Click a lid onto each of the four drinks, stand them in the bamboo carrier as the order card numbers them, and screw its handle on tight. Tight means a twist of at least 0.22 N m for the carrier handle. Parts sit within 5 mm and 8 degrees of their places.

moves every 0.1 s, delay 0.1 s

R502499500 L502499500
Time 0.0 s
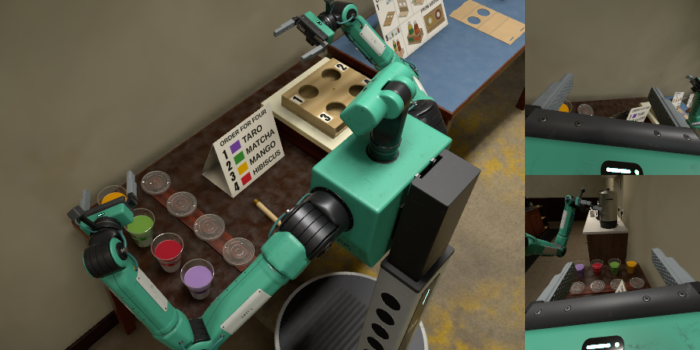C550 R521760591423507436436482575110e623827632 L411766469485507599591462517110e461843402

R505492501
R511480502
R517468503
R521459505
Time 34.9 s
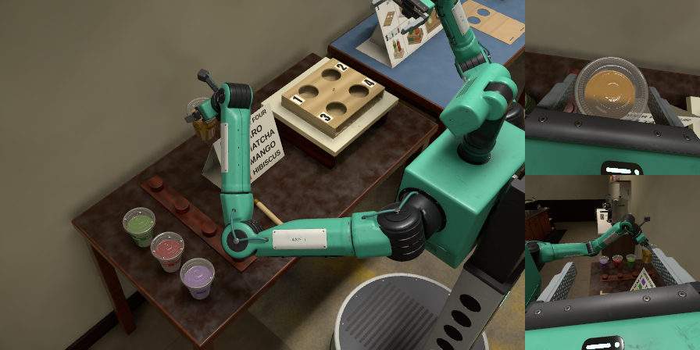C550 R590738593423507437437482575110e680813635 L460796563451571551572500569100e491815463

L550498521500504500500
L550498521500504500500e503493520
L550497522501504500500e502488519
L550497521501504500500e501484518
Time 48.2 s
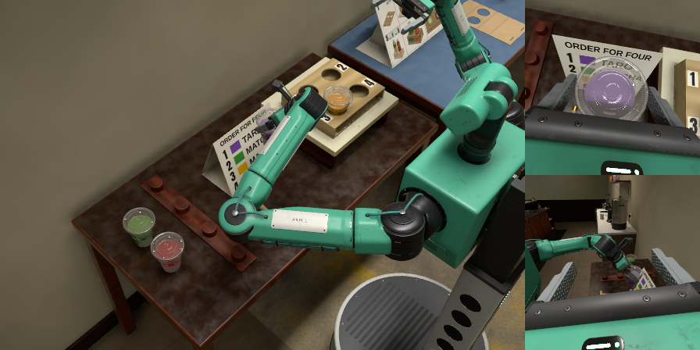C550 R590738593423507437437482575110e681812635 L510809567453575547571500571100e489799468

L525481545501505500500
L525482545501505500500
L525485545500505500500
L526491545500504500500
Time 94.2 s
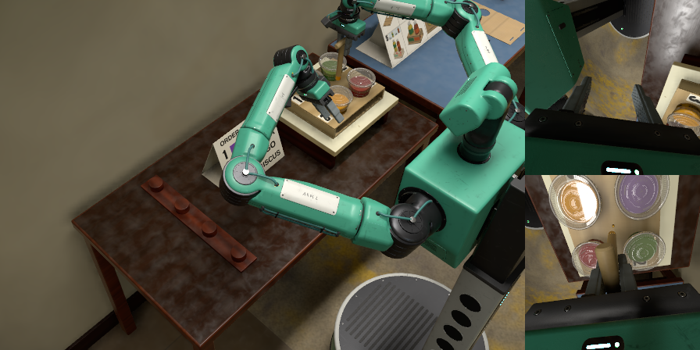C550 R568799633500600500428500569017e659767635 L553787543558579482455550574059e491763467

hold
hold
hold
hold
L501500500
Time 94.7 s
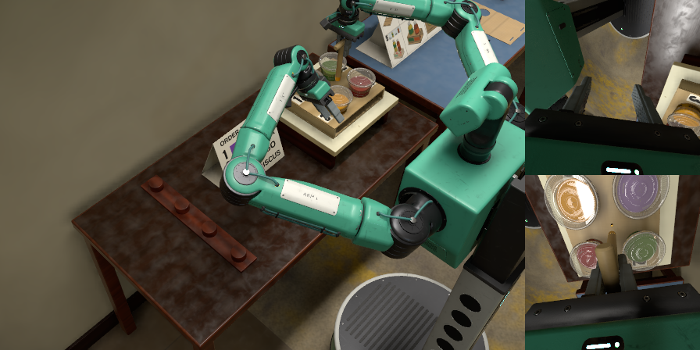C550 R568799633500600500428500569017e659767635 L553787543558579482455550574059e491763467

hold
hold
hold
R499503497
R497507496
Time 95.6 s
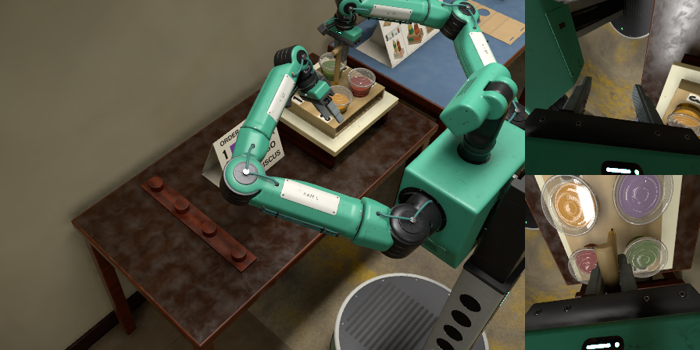C550 R567804632500600500428500569017e658769635 L553787543558579481455550574059e491763467

R498507497
R500506498
R501505499
R501505499
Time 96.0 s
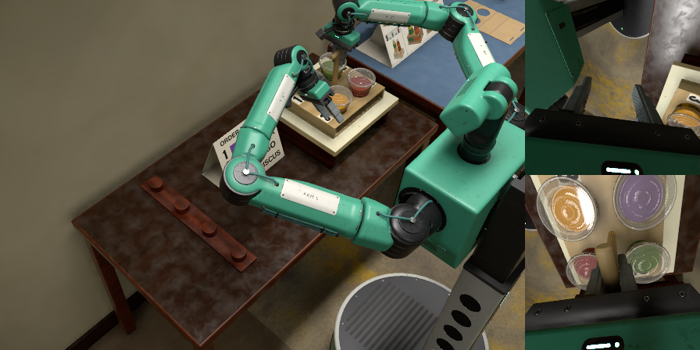C550 R566807631500600500428500569017e657771635 L553787543558579482455550574059e491763467

R501506499 L501499499
R501505499
hold
R500500498
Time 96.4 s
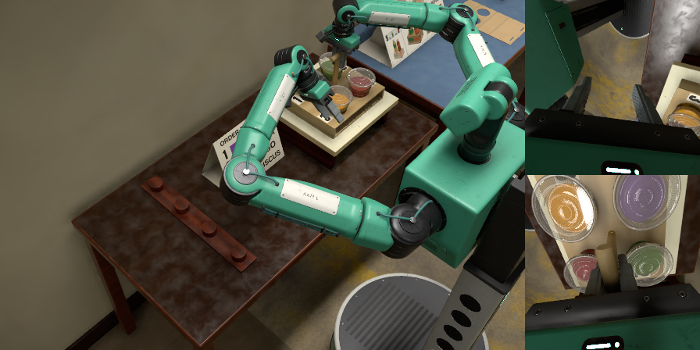C550 R566810631500600500428500569018e657772635 L553787543558579481455550574059e491763467

hold
hold
R500499498500522499500
R500499498500545499500
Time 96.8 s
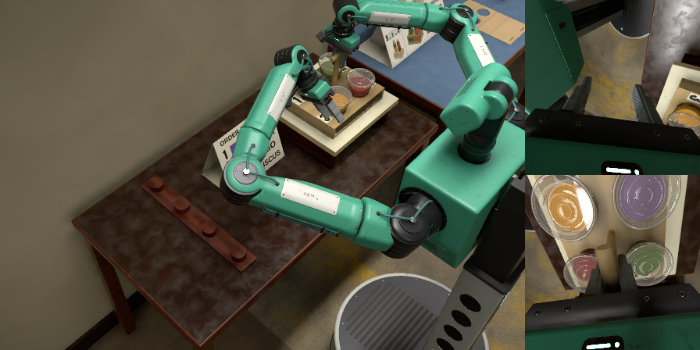C550 R566810631500600500430500572017e658772636 L553787543558579481455550574059e491763468

R499499499500553500500
R499499500500550499500e498496499
R499499501500532499500
R499499502500512500500
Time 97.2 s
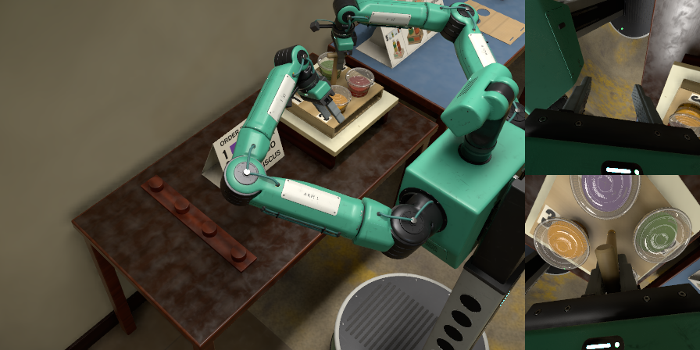C550 R566810630500600500494500600017e658771635 L553787543558579482455550574059e491763467

R500499501500503500500
hold
hold
R501499499500500500500
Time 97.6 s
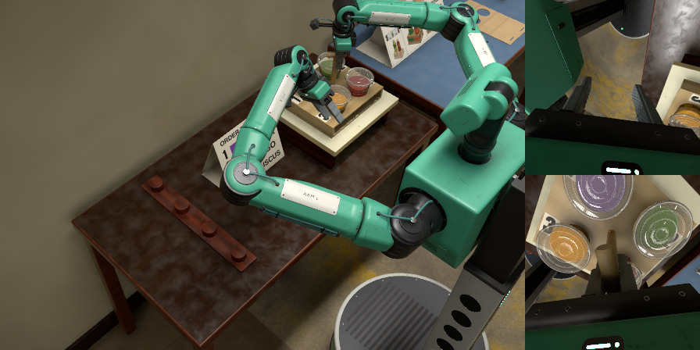C550 R566810631500600500499500600017e658771635 L553787543558579482455550574059e491763468

hold
hold
hold
R501499500500500500540
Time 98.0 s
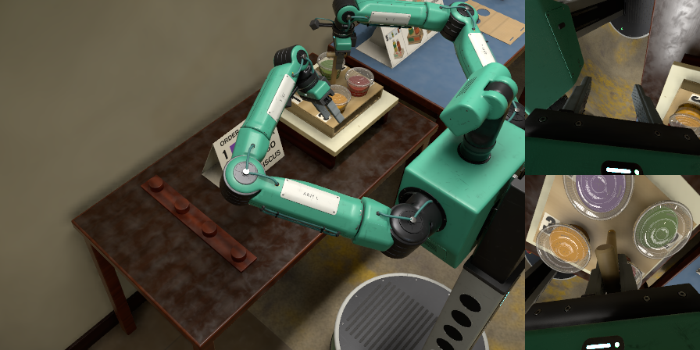C550 R566810631500600500499500600017e658771635 L553787543558579482455550574059e491763468

R501499500500500500540
R501499499500500500540
R500499498500500500536
hold
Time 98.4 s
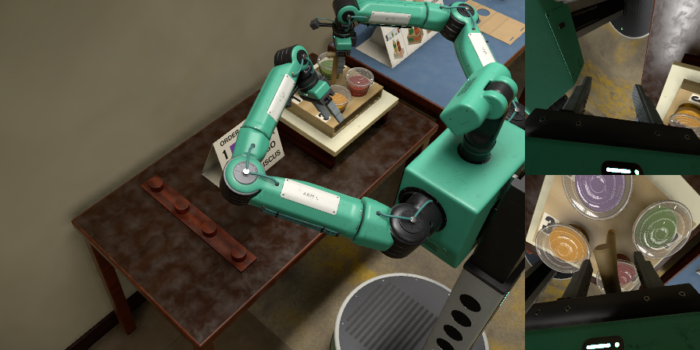C550 R566810631500600500499500600072e658771635 L553787543558579482455550574059e491763467

hold
R501499499
R506492491500496500500
R512484481501492500500
R517485476501490500500
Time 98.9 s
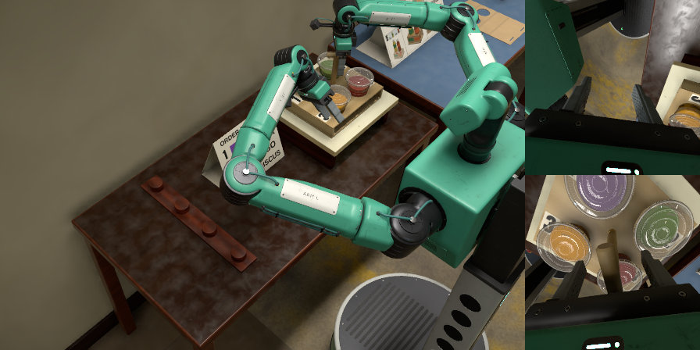C550 R567808628500600500495500600081e659770635 L553787543558579481455550574059e491763467

R521493476500489500500
R515499476499488500500
R505500474499488500500
R493499477500489500500
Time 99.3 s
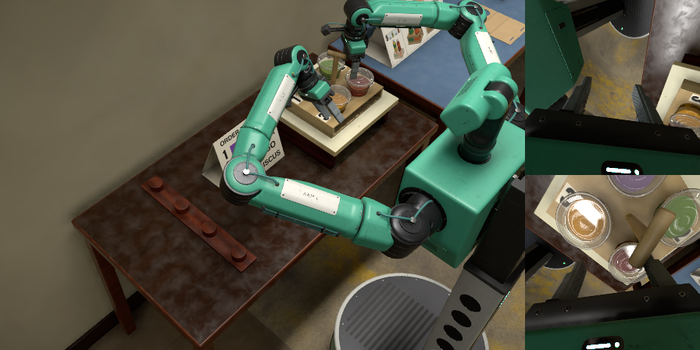C550 R574805618500600500478500598081e663770636 L554787543558579482455550574059e491763467

R484499482500489499500
R479499493500488499500
R478499505500488500500
R484500517500489500500
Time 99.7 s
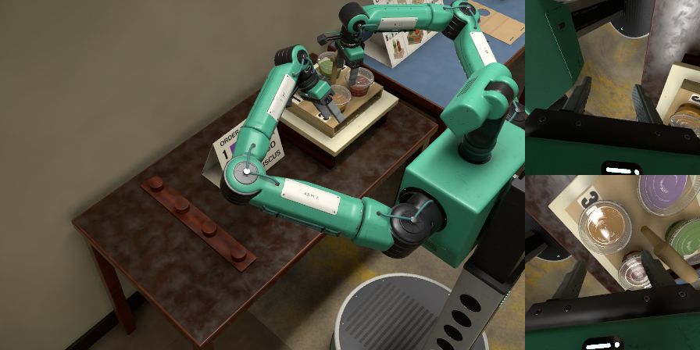C550 R567805613500600500462500592080e655769635 L553787543558579482455550574059e491763468

R492500525500489500500
R504500530500489501500
R515500528500489501500
R526499521500489500500e524502504
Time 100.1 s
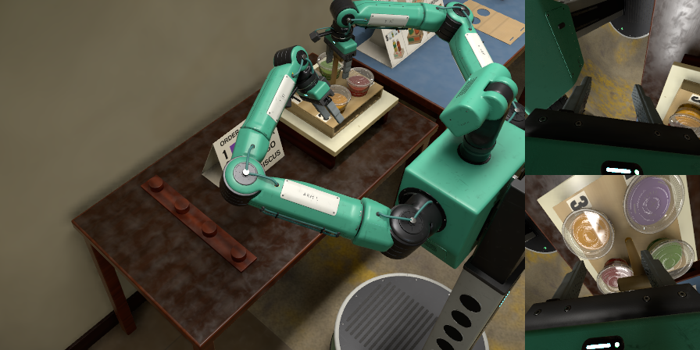C550 R564805622500600500448500586080e654771635 L553787543558579482455550574059e491763467

R532499511500489500500e528502504
R532498498500489500500e526502503
R527498487500489500500
R517499479500489500500
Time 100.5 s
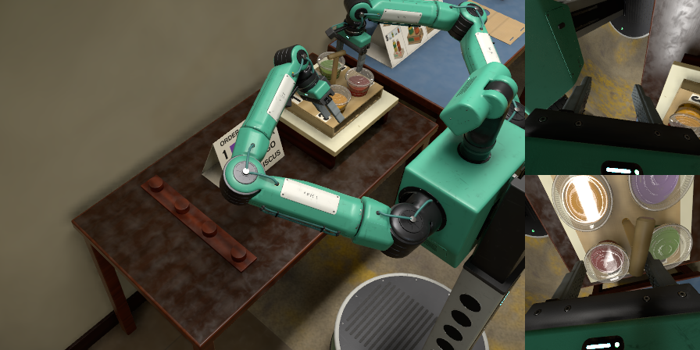C550 R577805627500600500433500574081e668772637 L553787543558579481455550574059e491763467

R506499475500489499500
R494499478500489499500
R484499483500488500500
R478499493500488500500
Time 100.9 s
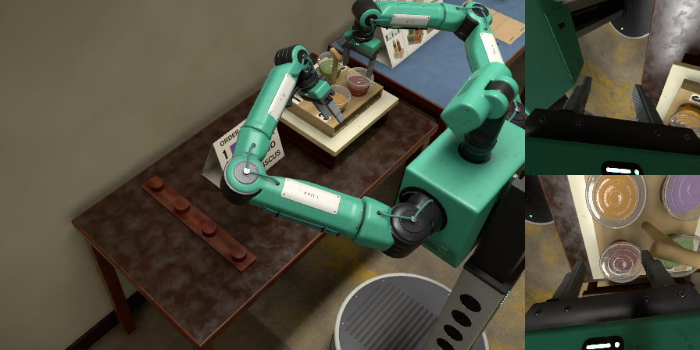C550 R579805619500600500423500564081e668772637 L554787543558579481455550574059e491763468

R476499504500489500500
R480500515500489500500
R487500525500488500500
R499500530500489500500
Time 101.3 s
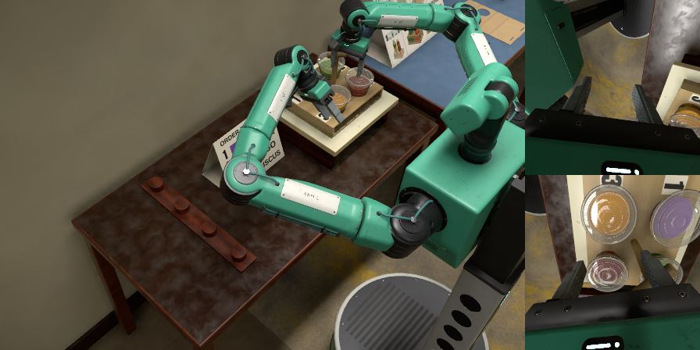C550 R570805620500600500413500549080e659772636 L553787543558579482455550574059e491763468

R510500530500489500500
R521499524500489500500
R529498515501489501500
R530498503501489501500
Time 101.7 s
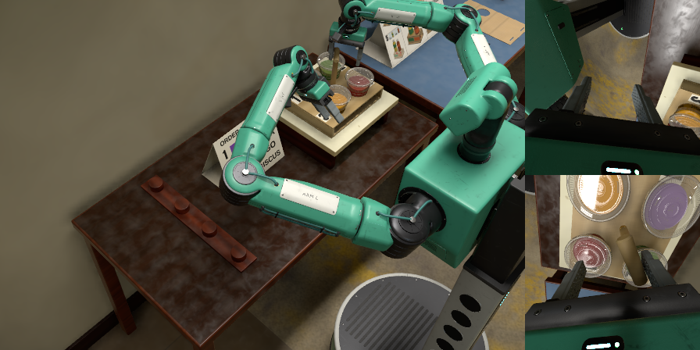C550 R572806632501600499405501533081e662773636 L553787543558579482455550574059e491763467

R527498491500489500500e522501501
R518498482500489499500e512499500
R507499476500489499500e503500500
R494499476500489500500e491500500
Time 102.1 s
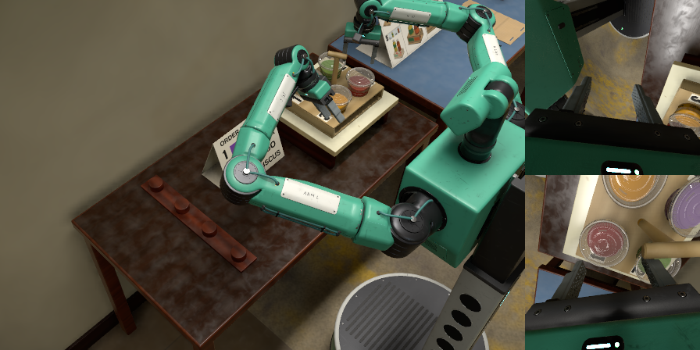C550 R583805631500600500401500516081e672774637 L554787543558579481455550574059e491763467

R483499481500488500500e479498499
R477499492500488500500
R474500502500488500500
R476499514500489500500
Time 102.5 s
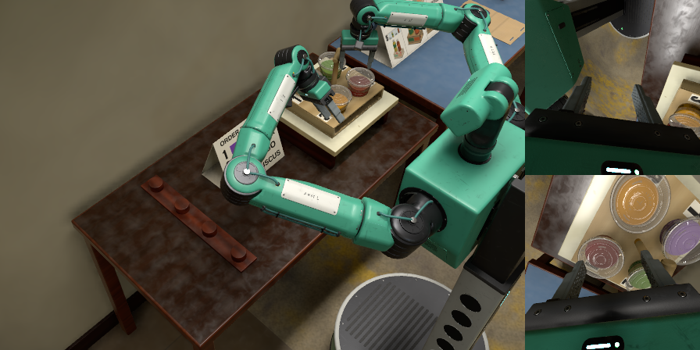C550 R576805624500600500400500497080e664773636 L553787543558579481455550574059e491763468

R482500524500489500500
R494499529500489500500
R504500529500489500500
R498506508500493500500
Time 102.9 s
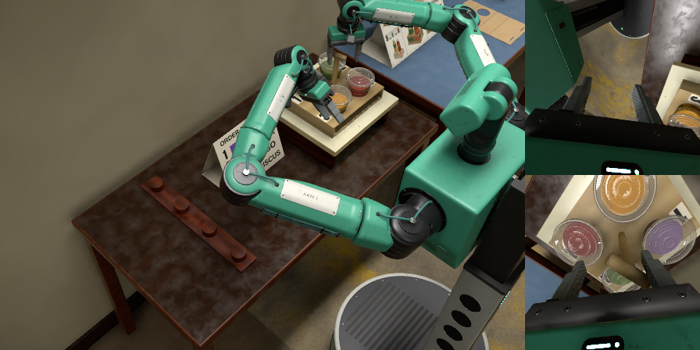C550 R569805632500600500402500482081e660774636 L553787543558579482455550574059e491763468

R485514482
R483512476
hold
R500499497
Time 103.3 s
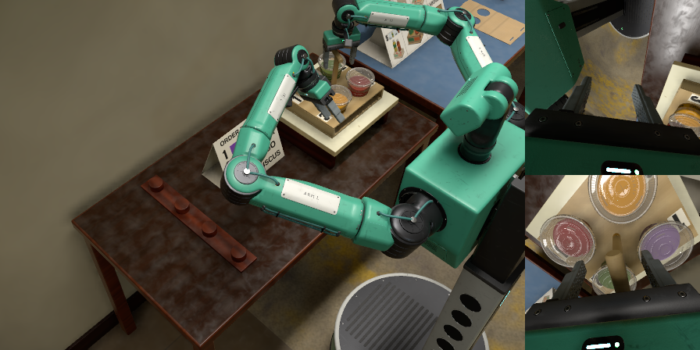C550 R565810630501600500403501475081e656776636 L553787543558579481455550574059e491763468

R502499499500500501460
R502499499500500501460
R501499499501500500460
R500499499501500500460
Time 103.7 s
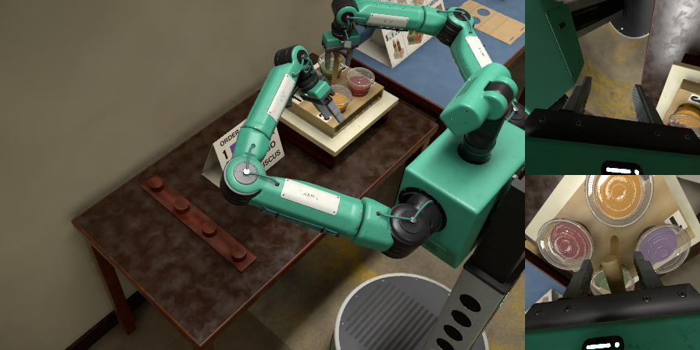C550 R565810630500600500403500475049e656776636 L553787543558579482455550574059e491763467

R500499499500500500500
hold
hold
hold
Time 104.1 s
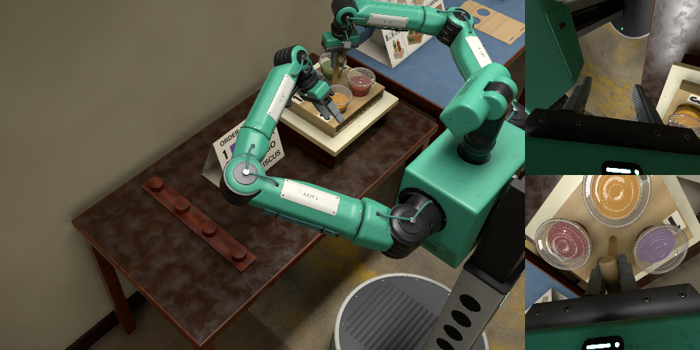C550 R565810630500600500403500475017e656776636 L553787543558579482455550574059e491763467

R501499500500519500500
R501499500500539500500
R502499500500545500500e498494499
R502499500500543500500
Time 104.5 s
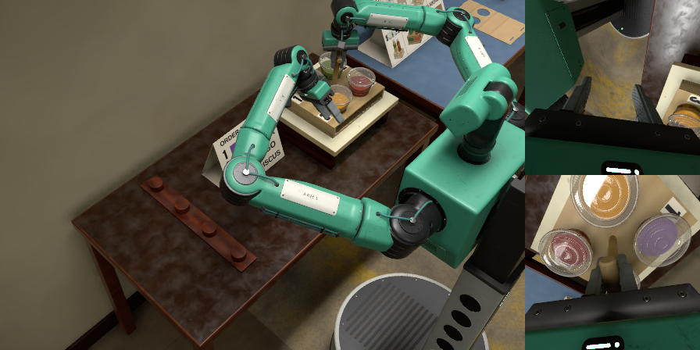C550 R565810630500600500400500503017e656775636 L553787543558579482455550574059e491763467

R503499500500536500500
R503499500500528500500
R503499500500521500500
R503499499500517500500
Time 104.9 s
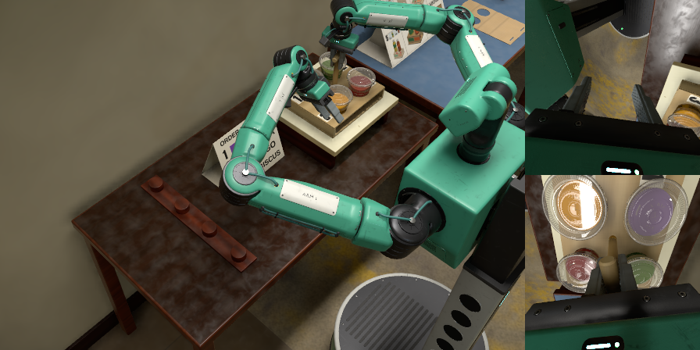C550 R564810630500600500417500556017e656774635 L553787543558579482455550574059e491763467

R503499499500513500500
R503499499500510500500
R503499499500507500500
R503499499500505500500
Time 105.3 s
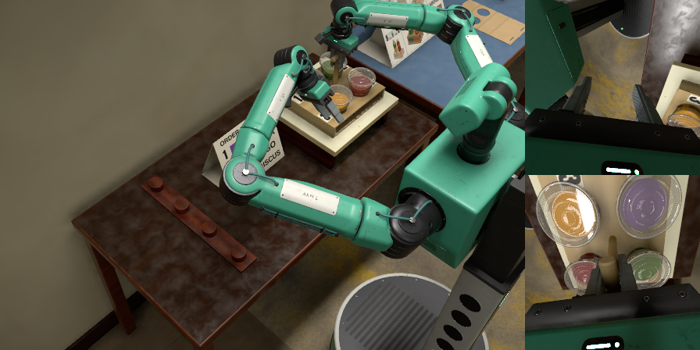C550 R564810630500600500426500568017e656773635 L553787543558579482455550574059e491763467

hold
hold
R503499499500500500500
R503499499500499500540
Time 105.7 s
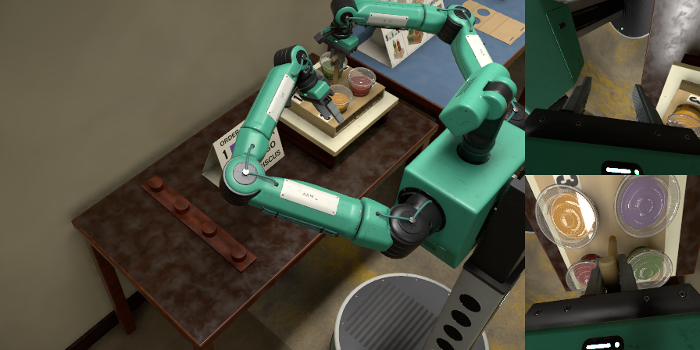C550 R564810630500600500428500570017e656773635 L553787543558579482455550574059e491763467

R503499499500498500540
R502499499500499500535
hold
R500497499
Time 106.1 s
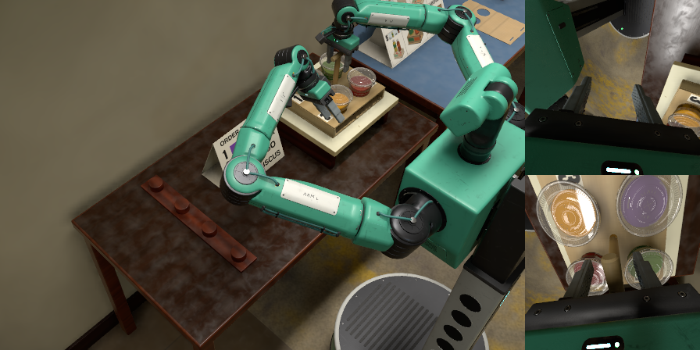C550 R565810630500600500427500569060e656774636 L554787543558579482455550574059e491763468

R500485499
R501471498
R507460493e501472495
R512457489e507462493
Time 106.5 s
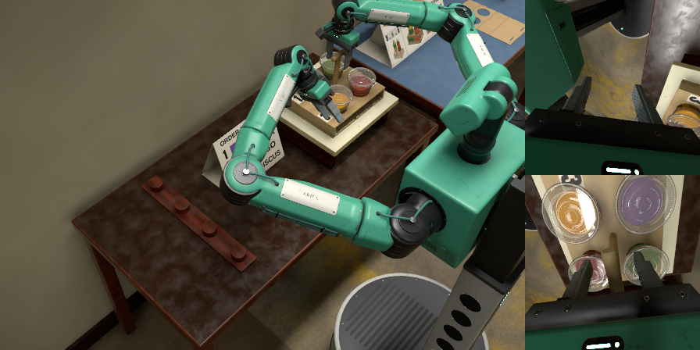C550 R565804630500600500427500569060e656771635 L553787543558579481455550574059e491763468

R514464488e510467493
R513477489e507482496
R507489494e503493498
R502497498
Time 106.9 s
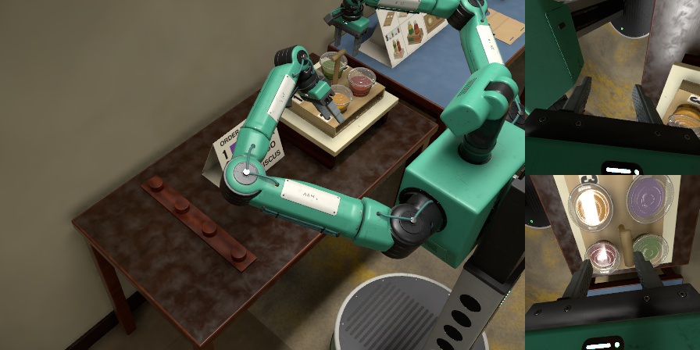C550 R570789625500600501427499569060e660758633 L553787543558579482455550574059e491763467

hold
hold
hold
hold
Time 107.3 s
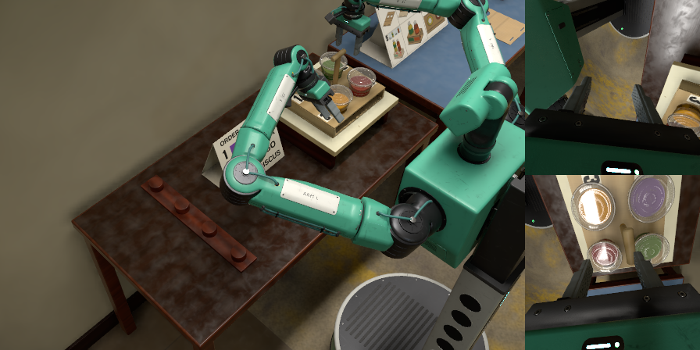C550 R571789625500600500427500569060e661757632 L553787543558579481455550574059e491763468

R501499499
hold
hold
hold
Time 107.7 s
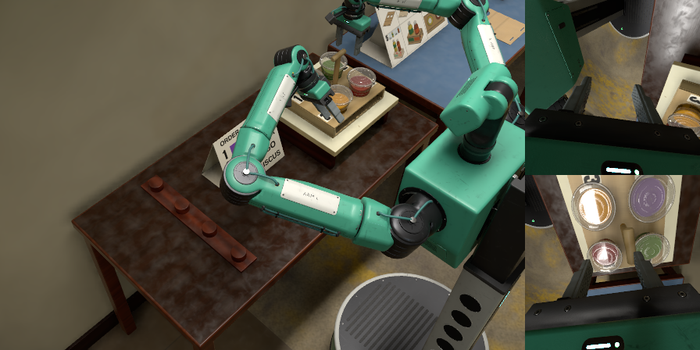C550 R571789625500600500427500569060e661757632 L553787543558579482455550574059e491763467

hold
hold
hold
hold
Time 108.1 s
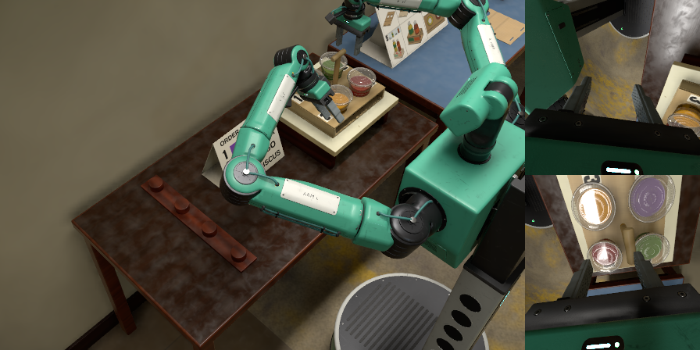C550 R571789625500600500427500569060e661757632 L553787543558579482455550574059e491763467

done
